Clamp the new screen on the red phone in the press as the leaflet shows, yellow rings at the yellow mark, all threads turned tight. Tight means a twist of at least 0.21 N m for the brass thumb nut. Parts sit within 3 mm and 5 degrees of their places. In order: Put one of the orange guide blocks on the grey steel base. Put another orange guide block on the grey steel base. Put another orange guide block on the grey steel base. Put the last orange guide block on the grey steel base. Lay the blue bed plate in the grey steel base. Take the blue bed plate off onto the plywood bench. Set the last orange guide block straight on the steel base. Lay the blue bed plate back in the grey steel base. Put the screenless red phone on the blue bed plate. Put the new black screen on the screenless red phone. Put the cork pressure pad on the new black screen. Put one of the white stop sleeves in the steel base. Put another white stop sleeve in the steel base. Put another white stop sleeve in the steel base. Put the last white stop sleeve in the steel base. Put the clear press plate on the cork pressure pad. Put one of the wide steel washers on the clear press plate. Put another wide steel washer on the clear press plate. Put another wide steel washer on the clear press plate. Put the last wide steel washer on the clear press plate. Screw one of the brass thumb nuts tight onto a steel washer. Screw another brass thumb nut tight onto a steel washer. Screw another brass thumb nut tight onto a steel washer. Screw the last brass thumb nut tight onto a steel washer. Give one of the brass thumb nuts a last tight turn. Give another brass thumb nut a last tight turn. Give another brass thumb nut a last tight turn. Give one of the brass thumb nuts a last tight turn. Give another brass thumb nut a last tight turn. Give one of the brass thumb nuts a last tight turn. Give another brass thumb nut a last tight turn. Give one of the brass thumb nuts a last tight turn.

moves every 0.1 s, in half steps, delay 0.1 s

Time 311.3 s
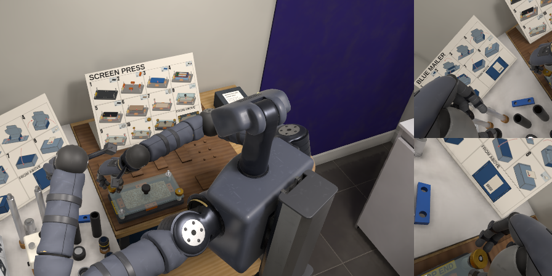C543 R445809515501600501408500540032t515523624i524570626m507570625r490541566l478539559e526771559 L432748463500600500555499416014t515473624i515433625m506457574r490460566l479461560e444733369

R463498490499482502500t501502500
R467500499500482500500t502507499
R472502513500482500500t501510499
R481502521502482501500t499511498
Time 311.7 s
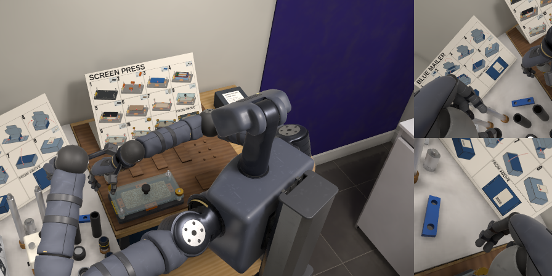C543 R438809513501600500404501527038t518517625i524570626m507570625r490541566l479539560e525769558 L431748462500600500555500416014t515473624i515433625m506457574r490460566l479461560e444733369

R491502528502482501500t496509498
R502500530502482501500t493506499
R511500527500482500500t492501500
R522500517500482500500t493497501e524490528
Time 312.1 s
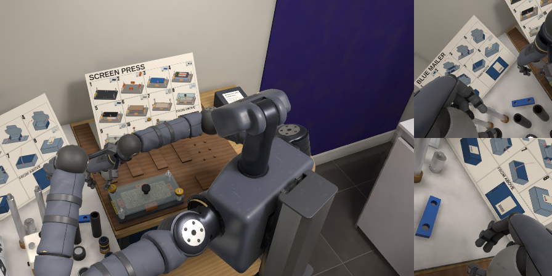C543 R437809517500600500401500514024t517531623i524570626m507570625r490541566l479539560e528769562 L431748462501600500555499416014t515473624i515433625m506457574r490460566l479461560e444733369

R527500506500482500500t495494501e524494526
R528498495500480500500t498493501
R524498485500480500500t500493501
R517498478500482500500t502492501
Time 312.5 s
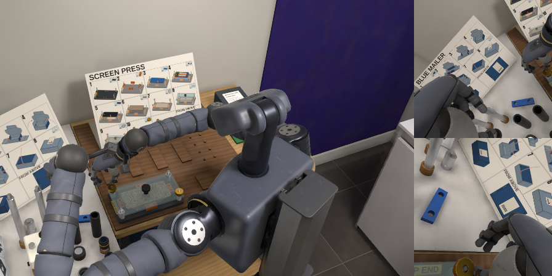C543 R442809519500600501400500500027t510528623i524570626m507570625r490541566l479539560e532768566 L431748462501600500555499416014t515473624i515433625m506457574r490460566l479461560e444734369

R510500471498482499500t505493502
R502500468498482499500t507496501
R493500467500482500500t508499501
R483502472500482500500t508503500
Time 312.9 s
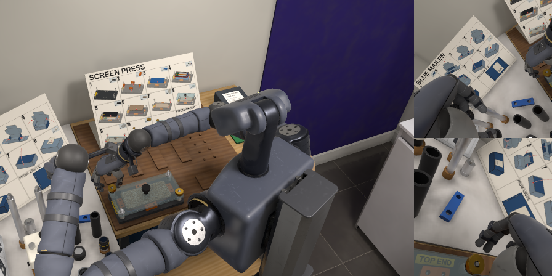C543 R444809513500600500401501487038t511517625i524570626m507570625r490541566l479539560e531768565 L431748463500600500554499416014t515473624i515433625m506457574r490460566l479461560e444733369

R475502483500482500500t507506500
R473502494500482500500t503508499
R475502505500482500500t500509499
R478500514500482500500t497508499
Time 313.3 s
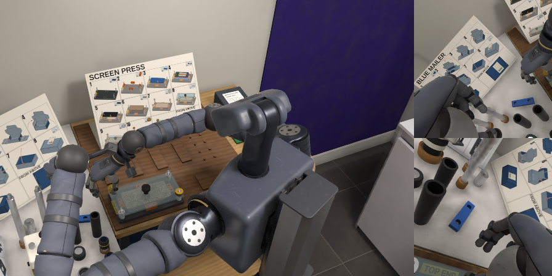C543 R439810509501600500404501473036t521519625i524570626m507570625r490541566l479539560e528767562 L431748462500600500555499416014t515473624i515433625m506457574r490460566l479461560e444733369

R484500523500482500500t494507499
R495500528499482502500t492503500
R507500529501482503500t490499500
R518500524502482501500t491495501
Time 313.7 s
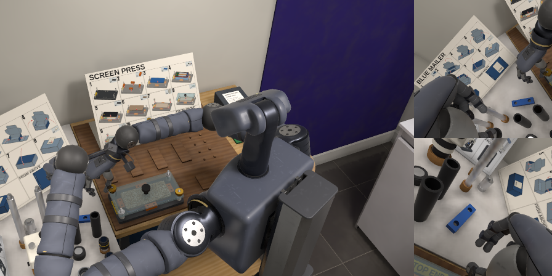C543 R437809513500600500408500460023t520532623i524570626m507570625r490541566l479539560e529767563 L431748462501600500555499416014t515473624i515433625m506457574r490460566l479461560e444734369

R527500518500482500500t493491501
R530500506501482498500t496488502e518494517
R531500494501482498500t500487502
R527500482498482499500t504488502
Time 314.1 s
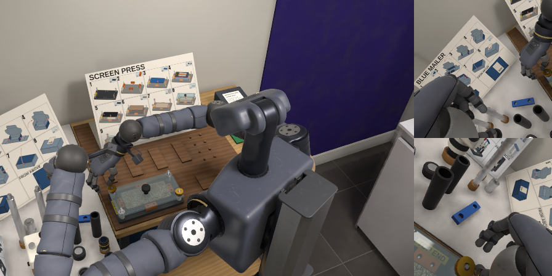C543 R442809515500600501414500448027t508528623i524570626m507570625r490541566l479539560e532766567 L431748463501600500555499416014t515473624i515433625m506457574r490460566l479461560e444733369

R521502473498482499500t507492502
R510502471500482500500t508497501
R500502471500482500500t506501500
R491502474501482498500t504505500
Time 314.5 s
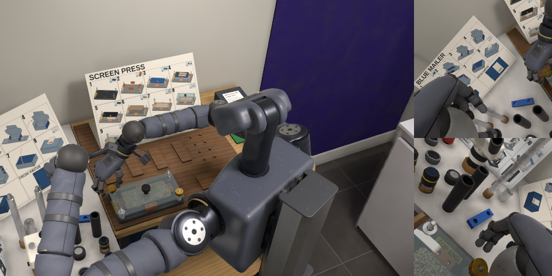C543 R445809510500600500422500437040t514515625i524570626m507570625r490541566l479539560e531767565 L431748462500600500554499416014t515473624i515433625m506457574r490460566l479461560e444733369

R482502481501482498500t502507500
R477502492500482500500t500508499
R474502502500482500500t497510499
R478502512500482500500t494509499
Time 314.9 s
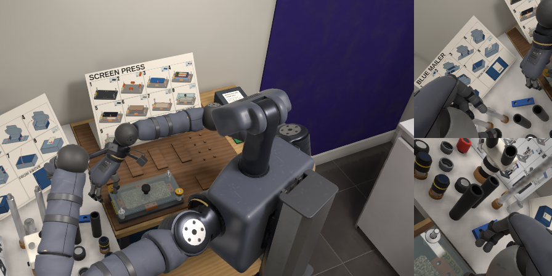C543 R442810506501600500431501427037t523519625i524570626m507570625r490541566l479539560e526767561 L432747462500600500555499416014t515473624i515433625m506457574r490460566l479461560e444733369

R483500522499480502500t491506499
R493500529500480500500t490501500
R503500531500482500500t491497500
R514500529500482500500t493493501
